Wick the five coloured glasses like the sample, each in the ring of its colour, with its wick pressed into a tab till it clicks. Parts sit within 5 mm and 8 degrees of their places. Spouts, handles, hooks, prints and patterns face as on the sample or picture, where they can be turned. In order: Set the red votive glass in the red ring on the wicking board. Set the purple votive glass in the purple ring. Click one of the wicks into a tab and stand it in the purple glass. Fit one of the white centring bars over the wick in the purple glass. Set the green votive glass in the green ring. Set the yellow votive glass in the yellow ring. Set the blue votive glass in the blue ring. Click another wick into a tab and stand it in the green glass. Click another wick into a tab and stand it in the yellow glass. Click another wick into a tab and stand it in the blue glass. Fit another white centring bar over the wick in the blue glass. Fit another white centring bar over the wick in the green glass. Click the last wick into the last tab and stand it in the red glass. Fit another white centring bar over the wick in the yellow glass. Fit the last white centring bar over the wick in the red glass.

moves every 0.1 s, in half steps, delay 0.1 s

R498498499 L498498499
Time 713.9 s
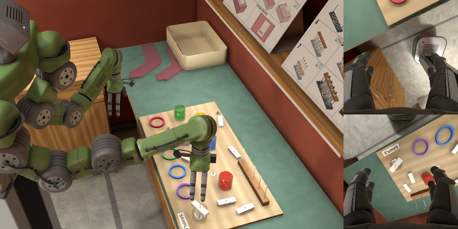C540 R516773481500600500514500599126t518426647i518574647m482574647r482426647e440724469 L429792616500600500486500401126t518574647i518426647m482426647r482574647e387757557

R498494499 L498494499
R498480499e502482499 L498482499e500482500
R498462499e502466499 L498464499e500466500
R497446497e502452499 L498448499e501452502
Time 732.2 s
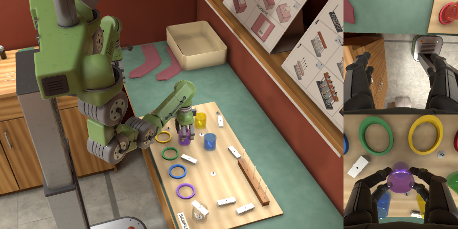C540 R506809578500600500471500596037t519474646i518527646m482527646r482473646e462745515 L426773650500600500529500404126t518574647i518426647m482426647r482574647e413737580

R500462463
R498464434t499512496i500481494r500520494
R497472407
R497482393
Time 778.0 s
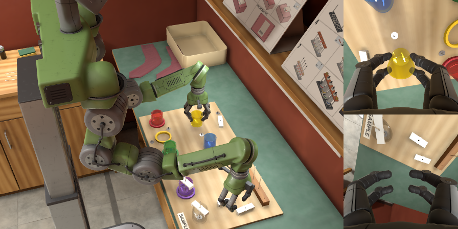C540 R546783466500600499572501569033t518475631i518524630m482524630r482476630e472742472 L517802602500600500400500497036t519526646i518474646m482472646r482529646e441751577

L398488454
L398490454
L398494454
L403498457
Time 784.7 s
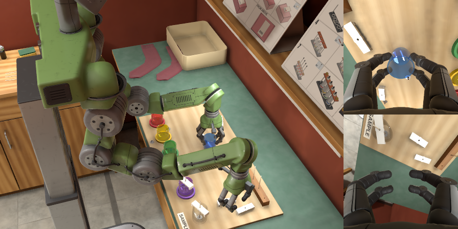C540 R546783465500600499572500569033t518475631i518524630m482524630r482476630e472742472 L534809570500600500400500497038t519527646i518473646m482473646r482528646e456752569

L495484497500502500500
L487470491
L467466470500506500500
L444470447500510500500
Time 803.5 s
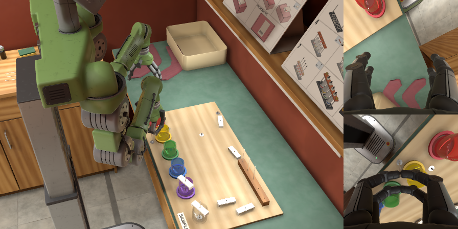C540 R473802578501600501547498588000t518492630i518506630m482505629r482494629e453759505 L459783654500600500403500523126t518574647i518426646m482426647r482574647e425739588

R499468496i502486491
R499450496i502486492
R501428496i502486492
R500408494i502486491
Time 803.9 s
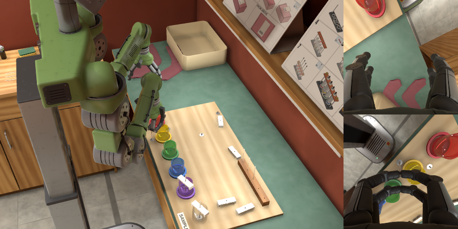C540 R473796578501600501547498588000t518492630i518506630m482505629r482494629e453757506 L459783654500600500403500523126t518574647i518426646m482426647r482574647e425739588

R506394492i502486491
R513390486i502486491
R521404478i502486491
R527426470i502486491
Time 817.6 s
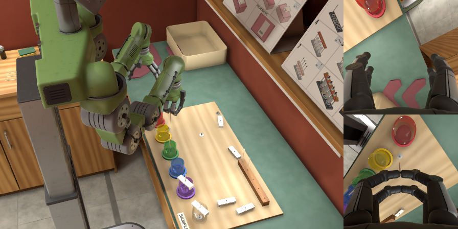C540 R495792598500600500547500588000t519492630i518506630m482506629r482494630e466736527 L459783654500600500403500523126t518574647i518426646m482426647r482574647e425740587

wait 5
R499498496
hold
hold
hold
R492508500
R486516502502502499500
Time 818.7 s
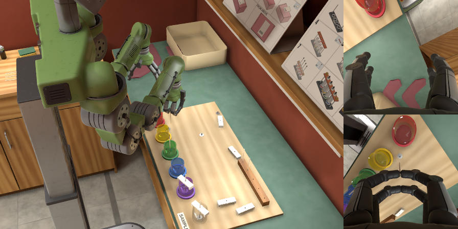C540 R495791598500600500547500588000t519492630i518506630m482506629r482494630e466736527 L459783654500600500403500523126t518574647i518426646m482426647r482574647e425740588

R482522503
R486524502504500499500
R490522501
R496520499
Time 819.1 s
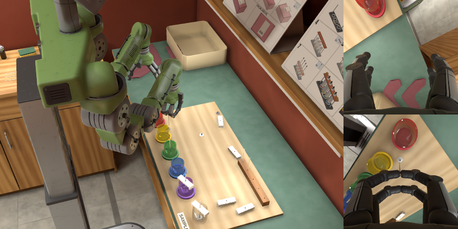C540 R492796599500600502548498588000t519492630i518506630m482506629r482494630e464739526 L459783654500600500403500523126t518574647i518426646m482426647r482574647e425740587

R498516499
R499514498
hold
hold
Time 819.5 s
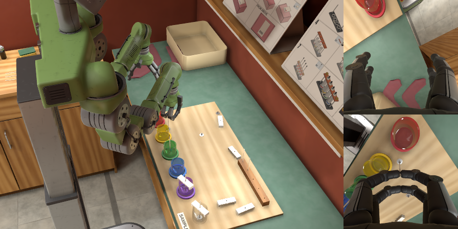C540 R492800599500600502547498588000t519492630i518506630m482506629r482494630e464740526 L459783654500600500403500523126t518574647i518426646m482426647r482574647e425740588

hold
hold
R499502496
R499508496
R499510498
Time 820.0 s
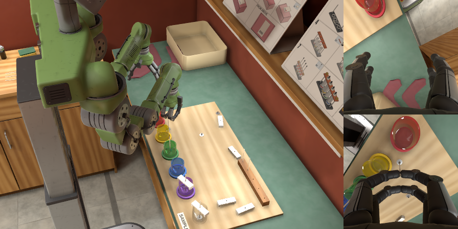C540 R492800599500600502547498588000t519492630i518506630m482506629r482494630e464740526 L459783654500600500403500523126t518574647i518426646m482426647r482574647e425740587

R499508498
hold
hold
hold
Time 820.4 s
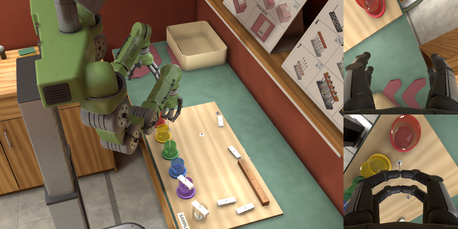C540 R492802600500600502547498588000t519492630i518506630m482506629r482494630e464740526 L459783654500600500403500523126t518574647i518426646m482426647r482574647e425740588

hold
hold
hold
hold
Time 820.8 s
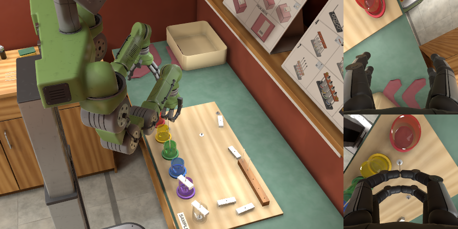C540 R492802600500600502547498588000t519492630i518506630m482506629r482494630e464740526 L459783654500600500403500523126t518574647i518426646m482426647r482574647e425740588

hold
R497492497
R497480497
R497458497
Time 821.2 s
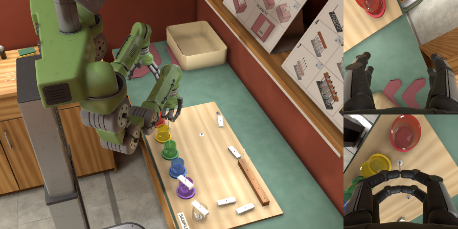C540 R492801599500600502547498588000t519492630i518506630m482506629r482494630e464740526 L459783654500600500403500523126t518574647i518426646m482426647r482574647e425740588

R498440494
R494422485t499507496i501488492m500489493r500511493
R488416472i501487491m500488493r500512493
R482434457t500508496i501486491m500487492r500513492
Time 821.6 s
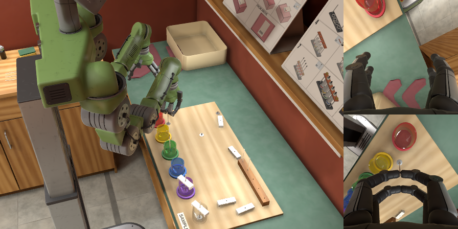C540 R491791598500600502547498588000t519492630i518506630m482506629r482494630e464738525 L459783654500600500403500523126t518574647i518426646m482426647r482574647e425740588

R478462446t500508495i501486491
R477490440i501486491
R478502444
R485508463
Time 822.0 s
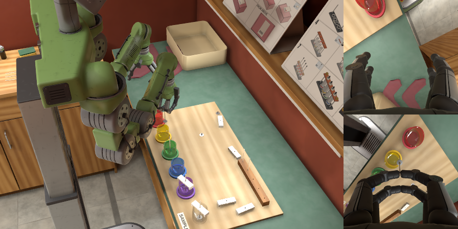C540 R488781589501600503547497588000t518492630i518506630m482506630r482494630e461738517 L459783654500600500403500523126t518574647i518426646m482426647r482574647e425740588

R493506483
Rt500507496i501488492m500489493r500511493
R498502499t500504498i500493495m500493496r500507496
Rt500503498i500494496m500495497r500505497
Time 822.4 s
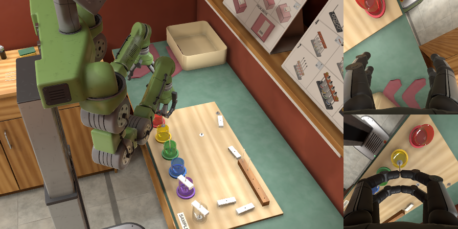C540 R486783585500600502547498588000t518492630i518506630m482506630r482494630e459740513 L459783654500600500403500523126t518574647i518426646m482426647r482574647e425740588

hold
hold
R499498496
hold
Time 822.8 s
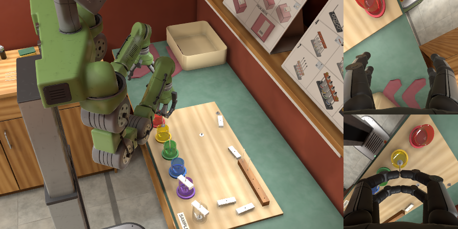C540 R486783585500600502547498588000t518492630i518506630m482506630r482494630e459740513 L459783654500600500403500523126t518574647i518426646m482426647r482574647e425740588

hold
R499510496502500501500
R498526494
R498544494e499518490
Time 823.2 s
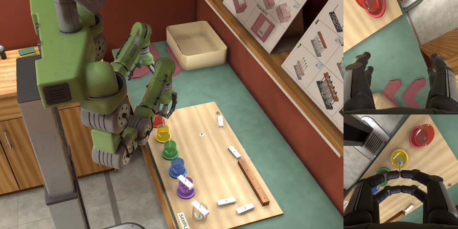C540 R486784584500600503548498588000t518492630i518506630m482506630r482494630e459740513 L459783654500600500403500523126t518574647i518426646m482426647r482574647e425740588

R497560497
R497560497
R497548497t501504498m500494497r500506497
R499532498t501505497i500492495m500493495r500508495
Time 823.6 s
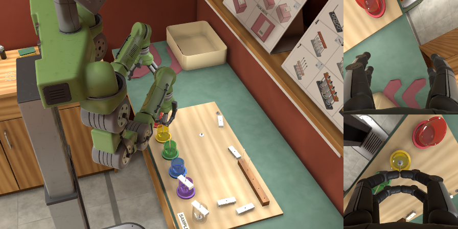C540 R486796584500600502547498588000t518492630i518506630m482506630r482494630e459745511 L459783654500600500403500523126t518574647i518426646m482426647r482574647e425740588

R499522498t500504498i500495497m500495497r500505497
R499512498t500502499i500497499m500498499r500503499
Rt499500500i500499500m500500501r500500501
Rt500499500i500501500m500501500r500499500
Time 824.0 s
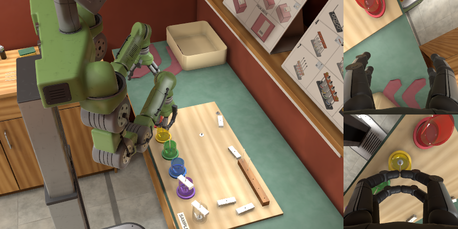C540 R486800584500600503547498588000t518492630i518506631m482506630r482494630e458747511 L459783654500600500403500523126t518574647i518426646m482426647r482574647e425740588

Rt500498500i500502500m500501500r500498500
Rt500497500i500502499m500502499r500498499
Rt500496499i500503499m500503499r500497499
Rt500496500i500506500m500506500r500494500
hold
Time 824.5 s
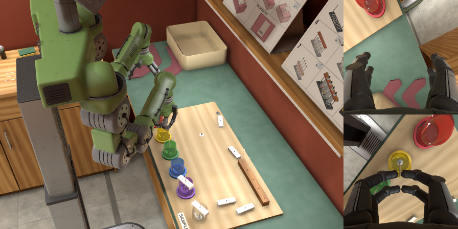C540 R486800584500600503547498588006t518487630i518509630m482509630r482491630e458747511 L459783654500600500403500523126t518574647i518426646m482426647r482574647e425740588

Rm500504501
hold
Rr500499500
Rm500501500
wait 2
R498478499
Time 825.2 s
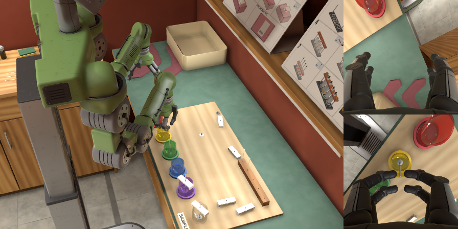C540 R486800584500600503547498588013t518485630i518514631m482514630r482486630e458747511 L459783654500600500403500523126t518574647i518426646m482426647r482574647e425740588

R501458496t500498500i500502500m500502500r500498500
R515452487
R534462474i500502500
R559476458
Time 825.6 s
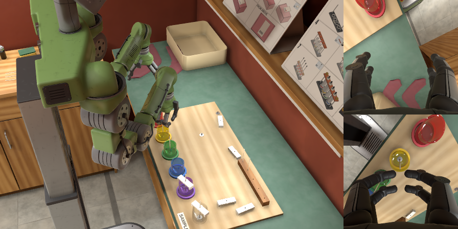C540 R488793583500600503547497588016t518484631i518516631m482516630r482484630e459745511 L459783654500600500403500523126t518574647i518426646m482426647r482574647e425740588

R582486444
R590492437
R594496436498500501500
R593498438
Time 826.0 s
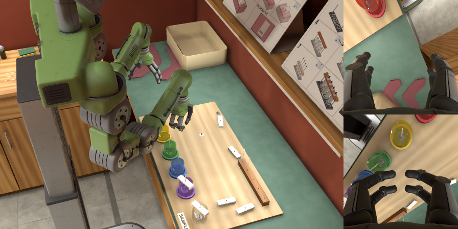C540 R507790571499600503547498588017t518483630i518516631m482516631r482484630e465743506 L459783654500600500403500523126t518574647i518426646m482426647r482574647e425740588

R592500437
R592498437e536486488
R594500436e538484489
R592500437e543484490
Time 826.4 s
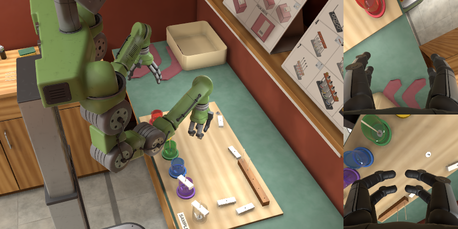C540 R526790558499600503547498588017t518483630i518516631m482516631r482484630e473741503 L459783654500600500403500523126t518574647i518426646m482426647r482574647e425739588

R592500437498502499500
R592498437
R592498437
R592498437
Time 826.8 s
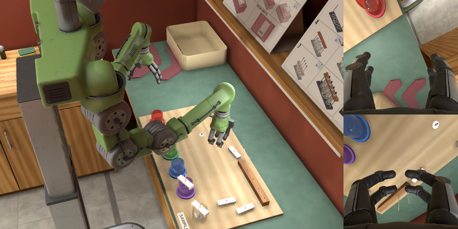C540 R543790547498600502548499588017t518483630i518516631m482516631r482484630e480739501 L459783654500600500403500523126t518574647i518426646m482426647r482574647e425740587

R592498437499500496500
R592502437
R590504437
R582510444
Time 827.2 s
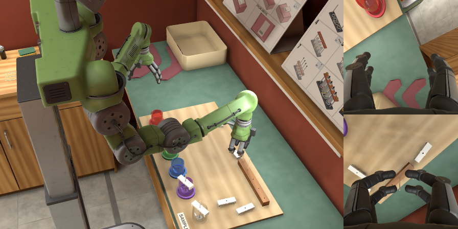C540 R562791534499600501548499588017t518483630i518516631m482516631r482484630e492735499 L459783654500600500403500523126t518574647i518426646m482426647r482574647e425740587

R566516454499500498500
R540526472
R515534487
R499540498
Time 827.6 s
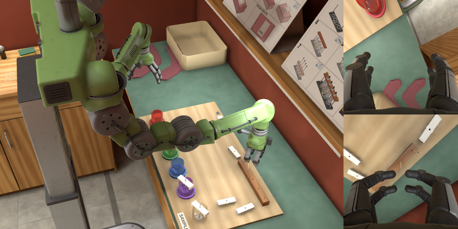C540 R574796526499600501548500588017t518483630i518516631m482516631r482484630e503731497 L459783654500600500403500523126t518574647i518426646m482426647r482574647e425740587

R496536499
R496522499
R498512499
hold
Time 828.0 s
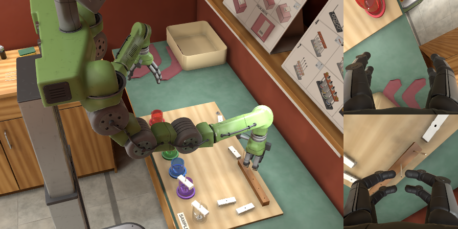C540 R574801526500600501548499588017t518483630i518516631m482516631r482484630e502733497 L459783654500600500403500523126t518574647i518426646m482426647r482574647e425740587

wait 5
R498498499
hold
hold
hold
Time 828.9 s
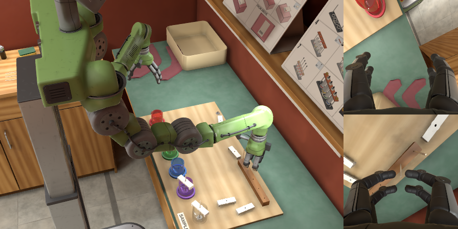C540 R574802527500600501548499588017t518483630i518516631m482516631r482484630e502733497 L459783654500600500403500523126t518574647i518426646m482426647r482574647e425740587

hold
hold
R498498499
R498496501
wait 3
Rt500506500i500495500m500495500r500505500
hold
Ri500495500m500495500r500505500
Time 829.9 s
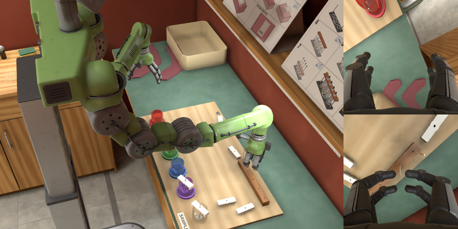C540 R574801527500600501548499588015t518485631i518516631m482516631r482485630e503733498 L459783654500600500403500523126t518574647i518426646m482426647r482574647e425740587

Rt500503500i500495500m500495500r500505500
Rt500503500i500495500m500495500r500505500
R498498499t500503500i500495500m500495500r500505500
Rt500504500i500495500m500495500r500505500
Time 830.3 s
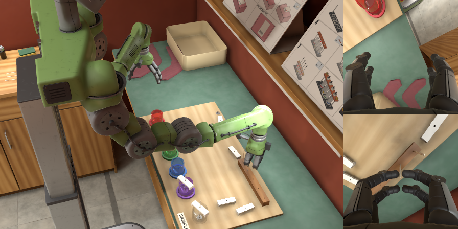C540 R574801527500600501548499588003t518490631i518509631m482509631r482491631e503733498 L459783654500600500403500523126t518574647i518426646m482426647r482574647e425740587

Rt500500499i500497498m500498499r500502499
Rt500504496i500492494m500493495r500507495
Rt500507494i500487490m500488491r500511491
Rt500508494m500487491r500512491
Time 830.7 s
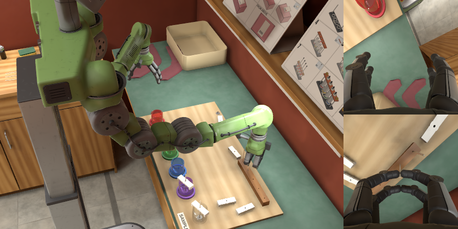C540 R574801527500600501548499588000t518491630i518507630m482506630r482494630e502733498 L459783654500600500403500523126t518574647i518426646m482426647r482574647e425740587

Rt500509495i500487492r500513492
hold
hold
R497480497t500508495
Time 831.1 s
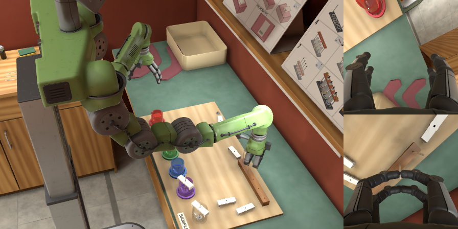C540 R574801527500600501548499588000t518492630i518506630m482506630r482494629e502733498 L459783654500600500403500523126t518574647i518426646m482426647r482574647e425740587

R497460497
R498446499
R491444505
R469452521
